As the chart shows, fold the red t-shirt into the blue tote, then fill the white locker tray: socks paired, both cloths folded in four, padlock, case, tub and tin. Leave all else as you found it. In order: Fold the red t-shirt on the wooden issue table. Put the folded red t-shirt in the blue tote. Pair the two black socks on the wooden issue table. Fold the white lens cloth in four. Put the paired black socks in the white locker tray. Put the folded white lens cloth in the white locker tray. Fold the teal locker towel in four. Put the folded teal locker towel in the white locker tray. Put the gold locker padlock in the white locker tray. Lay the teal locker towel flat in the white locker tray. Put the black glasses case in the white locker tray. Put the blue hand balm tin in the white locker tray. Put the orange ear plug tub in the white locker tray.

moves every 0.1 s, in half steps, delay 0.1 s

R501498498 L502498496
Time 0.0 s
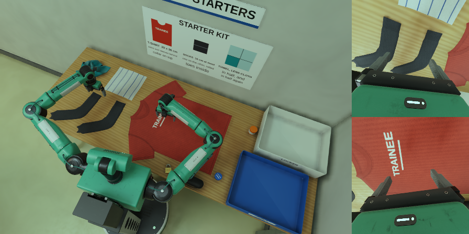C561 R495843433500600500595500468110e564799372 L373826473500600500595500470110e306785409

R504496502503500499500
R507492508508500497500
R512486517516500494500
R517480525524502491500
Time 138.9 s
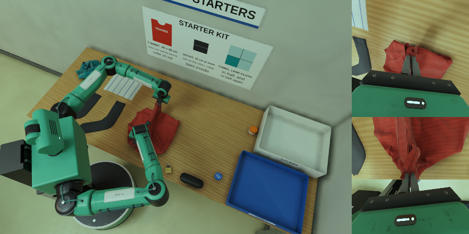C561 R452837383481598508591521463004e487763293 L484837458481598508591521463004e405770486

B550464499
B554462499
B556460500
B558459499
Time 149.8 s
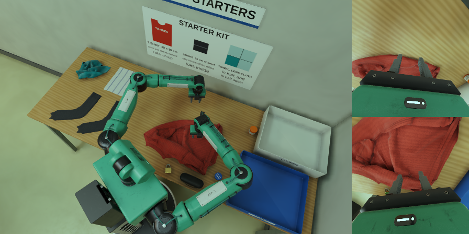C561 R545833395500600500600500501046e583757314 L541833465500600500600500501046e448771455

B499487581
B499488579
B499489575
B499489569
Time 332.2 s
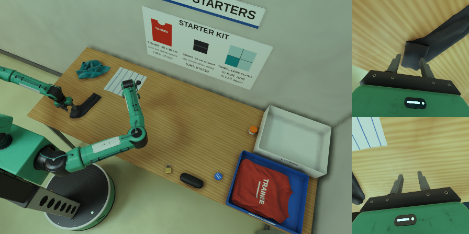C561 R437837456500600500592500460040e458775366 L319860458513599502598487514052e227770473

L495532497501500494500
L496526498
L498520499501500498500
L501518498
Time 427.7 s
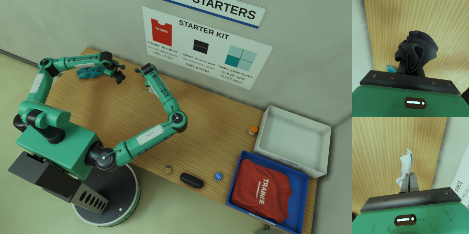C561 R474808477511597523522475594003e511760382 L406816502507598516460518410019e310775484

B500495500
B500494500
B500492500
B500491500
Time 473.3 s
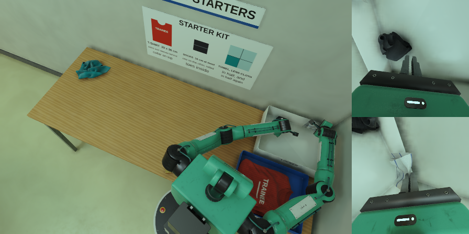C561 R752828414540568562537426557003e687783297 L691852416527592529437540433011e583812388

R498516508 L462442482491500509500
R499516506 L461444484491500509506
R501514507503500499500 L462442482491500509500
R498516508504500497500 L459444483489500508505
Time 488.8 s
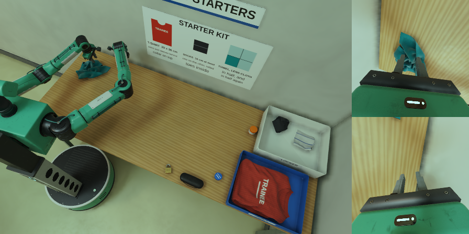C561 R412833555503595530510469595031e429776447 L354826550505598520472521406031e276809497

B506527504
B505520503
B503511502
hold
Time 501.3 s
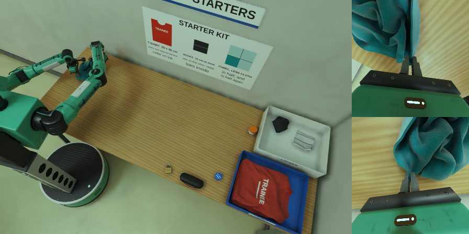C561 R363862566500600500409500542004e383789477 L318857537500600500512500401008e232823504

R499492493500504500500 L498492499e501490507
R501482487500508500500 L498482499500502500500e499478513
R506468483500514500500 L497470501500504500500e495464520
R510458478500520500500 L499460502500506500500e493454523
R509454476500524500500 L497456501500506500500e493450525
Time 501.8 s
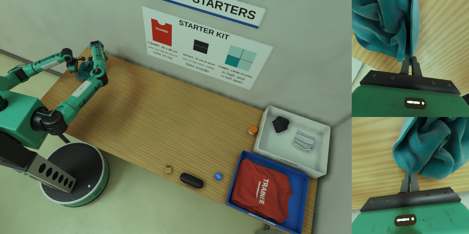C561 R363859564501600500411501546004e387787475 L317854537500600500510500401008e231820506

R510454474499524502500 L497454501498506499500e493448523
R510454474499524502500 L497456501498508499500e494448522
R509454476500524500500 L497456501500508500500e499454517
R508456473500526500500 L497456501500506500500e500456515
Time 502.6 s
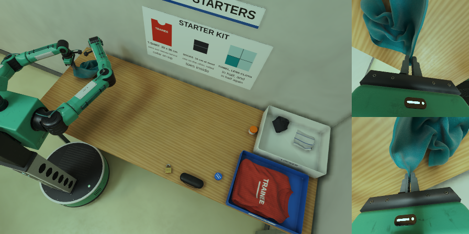C561 R368841554500600500432500574004e401777468 L317836538500600500501500400008e228800514

R505456476500526500500 L498460504500508500500
R503458475498526499500 L497460505500508500500
R503458475498526499500 L499462506500508500500
R500460476500526500500 L500462509500510500500e506466505
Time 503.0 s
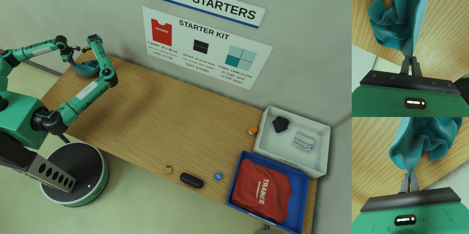C561 R369832549500600500447500585004e406773464 L317828539500600500495500400008e228791516

R503458475500528500500 L498464508500510500500e499452506
R501458474499528502500 L499464506500510500500e500456504
R501458474499526502500 L499464506500510500500e508476502
R502458477500526500500 L499464506500508500500e511486501
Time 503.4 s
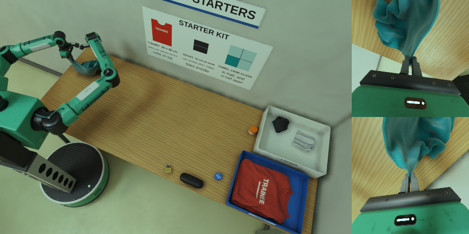C561 R370824545500600500464500593004e410769461 L317820541500600500488500401008e228783517

R501458478500526500500e506476492 L498464508500508500500e509480500
R500460476498528499500 L498462508500510500500e508464502
R501458474498528499500 L499462506500510500500e504454502
R501458474500526500500 L499462506501510498500e504464502
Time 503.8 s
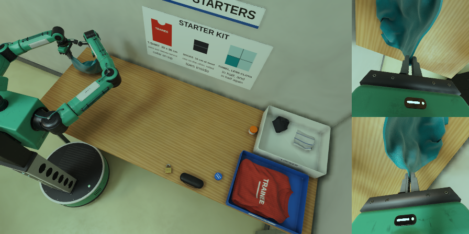C561 R370816540500600500482500598004e413764458 L317813543500600500481500402008e229778518

R502458477499526502500e504494497 L499466506500510500500e509476500
R500456476499526502500e506480492 L498462508500510500500
R500462476500528500500 L499464506500510500500
R503458475500528500500 L499464506500510500500e510470498
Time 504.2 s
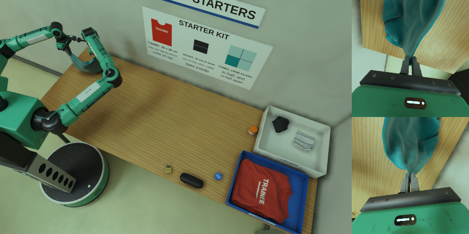C561 R371808535500600500501500600004e416761455 L317806545500600500474500403008e230771518

R501458474498526499500 L499462506500508500500e506456496
R500458476500526500500 L498462508500508500500e504464495
R500460476500526500500 L498464508500510500500e511476496
R502458477500528500500 L498464508500510500500
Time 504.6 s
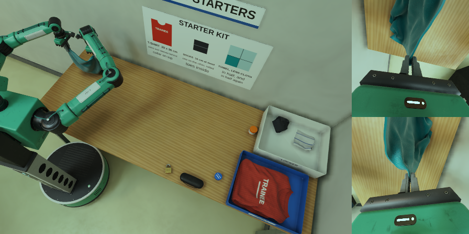C561 R371799531500600500520500598004e418756452 L318798547500600500467500405008e231764517

R500462476498526499500 L497466505500508500500
R500468482500520500500 L498472504501506498500
R500478487500514500500 L499480502501506498500
R499488493 L497490501
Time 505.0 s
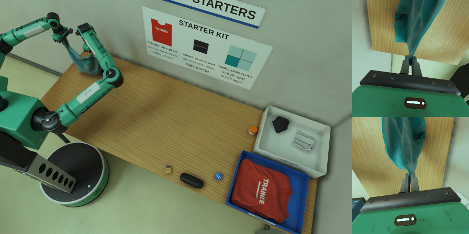C561 R372792526500600500537500593004e419753449 L318792549500600500462500408008e233760517

hold
hold
R496498498
hold
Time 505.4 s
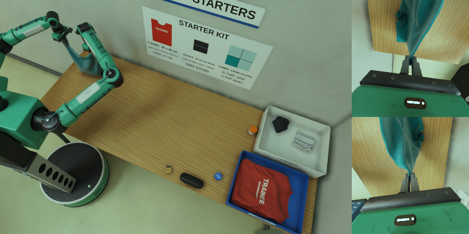C561 R372791526500600500539500592004e420752448 L318791549501600500460500408008e233760517

hold
hold
R496498498 L497498496
hold
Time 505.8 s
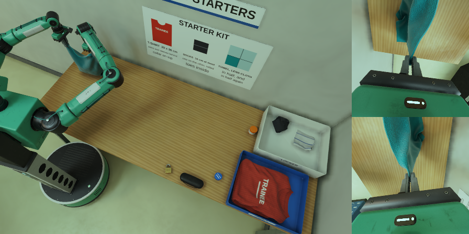C561 R372791526500600500539500592004e420752448 L318791549501600500460500408008e233760517

hold
hold
hold
hold
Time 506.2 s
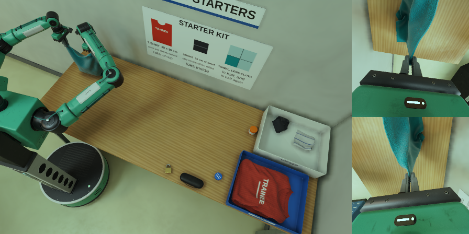C561 R372791526500600500539500592004e419752448 L318791549501600500460500408008e233760517

R500490500503502499500 L497490501503500499500
R500482504505502498500 L499482506505500498500
R505470509509502495500 L501470512508500497500
R508462512511500494500 L502462514511500496500
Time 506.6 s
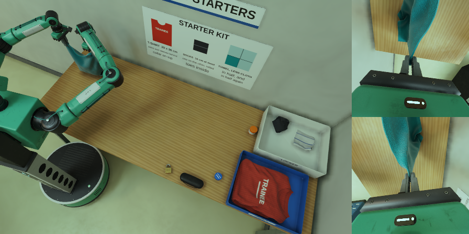C561 R372789527501600502540498592004e419752448 L318789550501600502460502408008e232759517

R508454515514500493500 L501456516514500493500
R508454515516500494500 L503454517516500494500
R508452517516500494500 L502454519514500493500
R509452518516502494500 L502452519514500493500
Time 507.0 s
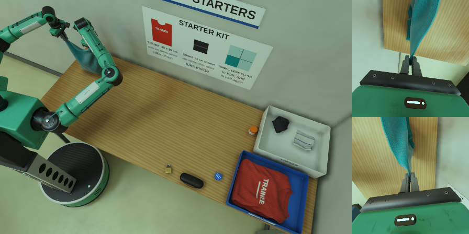C561 R374780530505599512539487591004e419748448 L319780554505599512460513409008e232755516

R509454518514502493500e492476498 L502454519514500493500
R508454515514500493500 L502454519516498494500
R508452515514500493500 L503454517514498493500e503474493
R508456512514500493500 L501456516513500495500
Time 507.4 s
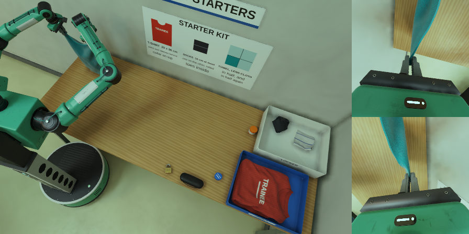C561 R377771534509597521539477589004e418743447 L320771558510597522462524411008e232750515

R506466511513500495500 L500466513511500496500
R503476508509500495500 L501478507506500496500
R501486503505500498500 L499488502504500497500
R498494499
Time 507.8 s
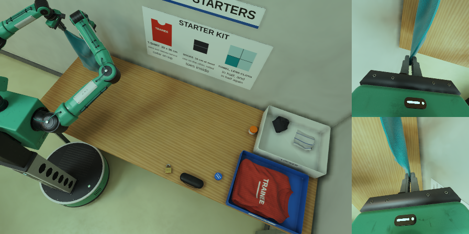C561 R378765536513595528538469587004e417741446 L321765561512595528463530412008e232746514

L496498498
hold
hold
hold
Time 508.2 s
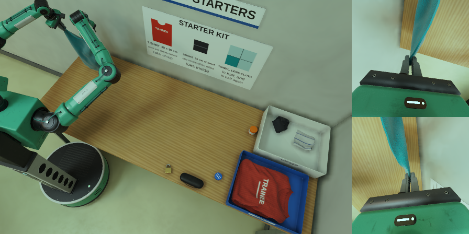C561 R378764536512595529538469587004e418741446 L321765561512595528463531413008e232746514

hold
hold
hold
hold
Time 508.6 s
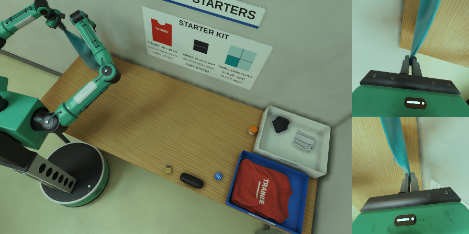C561 R378764536512595528538469587004e418741446 L321765561512595528463531413008e232746514

hold
hold
hold
hold
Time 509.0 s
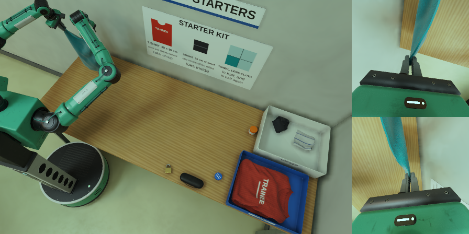C561 R378765536512595528538469587004e418741446 L321765561512595528463531413008e232746514

hold
hold
hold
hold
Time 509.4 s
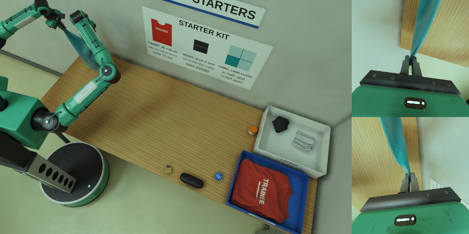C561 R378764536512595528538469587004e418741446 L321765561512595528463531413008e232746514

hold
hold
hold
hold
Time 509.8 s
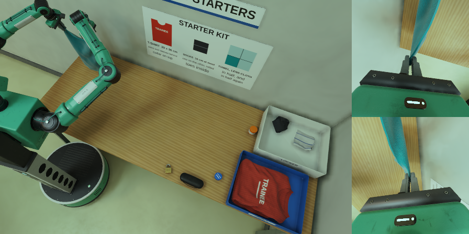C561 R378764536512595528538469587004e418741446 L321765561512595528463531413008e232746514

hold
hold
hold
hold
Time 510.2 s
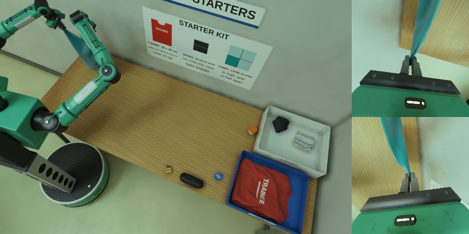C561 R378764536512595528538469587004e418741446 L321765561512595528463531413008e232746514

hold
hold
hold
hold
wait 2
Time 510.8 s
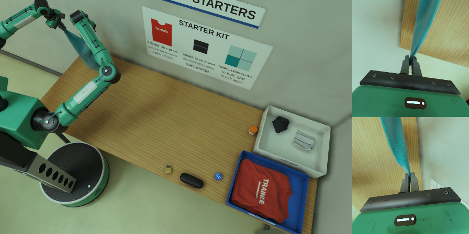C561 R378764536512595528538469587004e418741446 L321765561512595528463531413008e232746514

hold
hold
R493498490 L494498489
R488498479503500499500 L489498477
R482496463504500497500 L482498463503500499500
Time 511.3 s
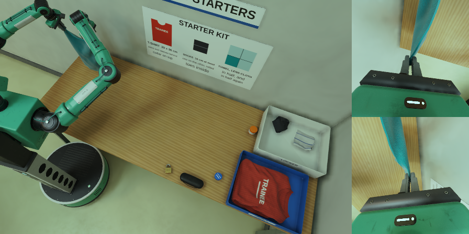C561 R378765536512595528538469587004e418741446 L321765561512595528463531413008e232746514

R479496450504500497500 L478498452505500498500
R477496445505500498500e518498475 L474498446
R476498447505500498500e515496476 L474498446504500497500
R476500447e514498480 L474500446504500497500
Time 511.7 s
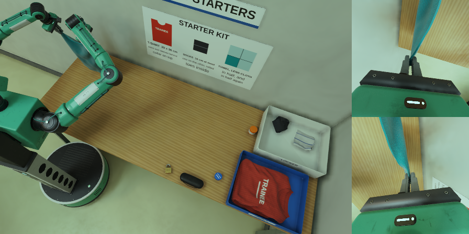C561 R374764527514594531537466586004e421741441 L317765552513594531463534414008e225747514

R474500446503500499500e513500482 L474500446503500499500
R474498446505500498500e514500480 L474500446503500499500
R477498445505500498500e511498481 L477500445503500499500
R477498445505500498500 L475500444504500497500
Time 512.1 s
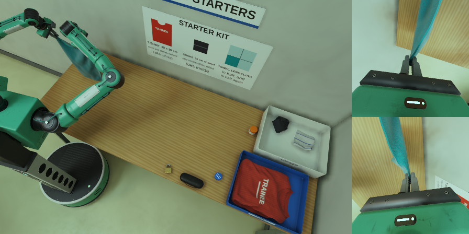C561 R369765517515593534536463585004e424740436 L312765541515593534463537415008e217747514

R475498444505500498500 L477498445504500497500
R475498444 L474498446503500499500e476496495
R476498447504500497500 L476498447504500500500e478492494
R477498450504500497500 L476500447e478492494
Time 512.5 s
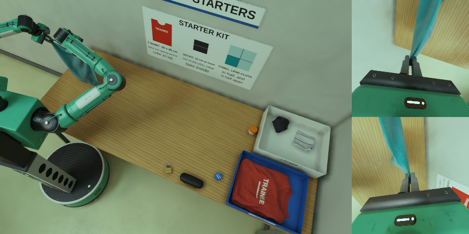C561 R365765505516592537536460584004e427739431 L307765530516592537464540416008e211747514

R477498450505500498500 L477500450503500499500e476482491
R480500453 L479500455503500499500e473474487
R481502456503500499500 L480500458e476480489
R481502460 L482502458501500498500e483492494
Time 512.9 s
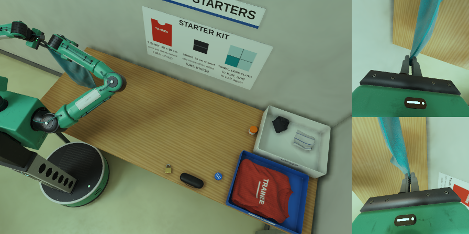C561 R361765495517590539536457583004e428738428 L303765520517590540464543417008e205743511

R483502461503500499500 L483502461501500498500
R483502461 L483502461503500499500
R483502461503500499500 L482502458
R481500460504500497500 L482502458
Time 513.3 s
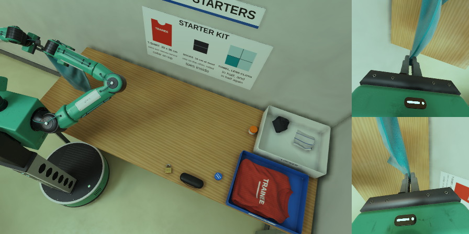C561 R357766487517590541535456582004e429737427 L300766512518590541465545418008e202741510

R482500458 L481502460501500498500
R481502460503500499500 L482502463503500499500
R482502463e500490491 L482504463
R486506469 L487508467
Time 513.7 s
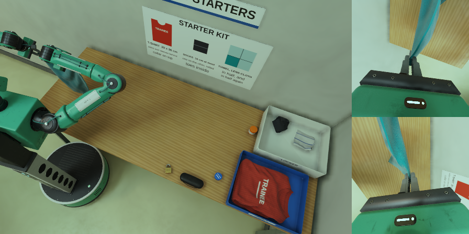C561 R354767479518589542535454582004e428736426 L296767504519589542465546418008e200741509

R491512476 L489512475
R496520489 L494520489497500501500
R498528499497500501500 L498528499
R502530505495500502500 L502530505495500502500
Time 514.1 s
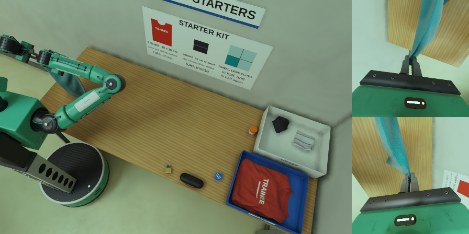C561 R352769475518589542535454582004e428735425 L294769500518589542465546418008e200741509

R504528511 L505528509495500502500
R508526517496500503500 L508526517494500504500
R509522519495500502500 L509524519494500504500
R505514513 L505514513
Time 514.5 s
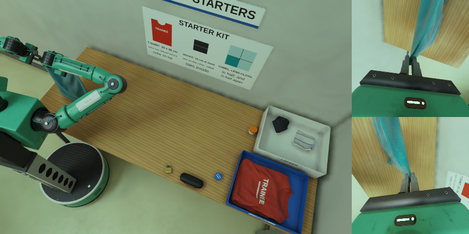C561 R353776477517590539536457583004e429739426 L295776502517591539464542417008e200745511

R500504504 L500504504498500499500
hold
hold
hold
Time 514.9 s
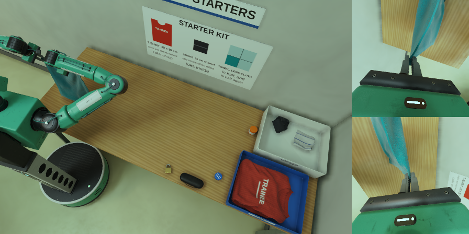C561 R354778479516591537536459584004e430740427 L296778504516592537464540416008e200747511

R504508511497500501500 L504508511497500501500e502502501
R509518524494500504500 L510518522495500502500
R512526530492500503500 L513524528492500503500
R512526530492500503500 L513526528492500503500
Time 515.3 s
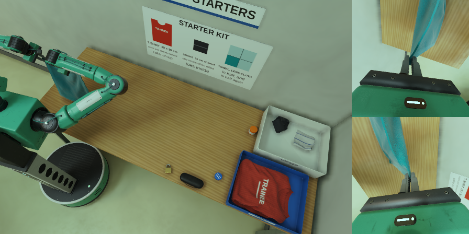C561 R355779482515592535536462585004e430742427 L297780506516592535463538415008e201748512

R511526529494502504500 L512526530492500503500
R511526529495500502500 L511528529494500504500
R512528530495500502500 L512528532495500502500
R513530533494500504500e498514508 L513530533495500502500
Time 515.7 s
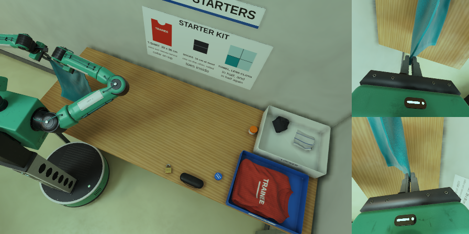C561 R357786488513594530537467587004e431746429 L300786513513595530462532413008e203752513

R513532533494500504500e498514508 L513530533494500504500
R513530533495500502500e499518513 L513530533494500504500
R513530533495500502500 L513530533495500502500
R513530533495500502500 L512530532495500502500
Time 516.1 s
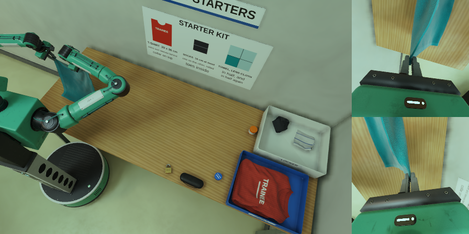C561 R361792496511596526538472588004e431750431 L303792520511596525462527412008e206756515

R513530533494500504500 L512530532495500502500
R513530533494500504500 L513530533495500502500
R513530533494500504500 L513530533495500502500
R513530533495500502500 L514532531493500501500
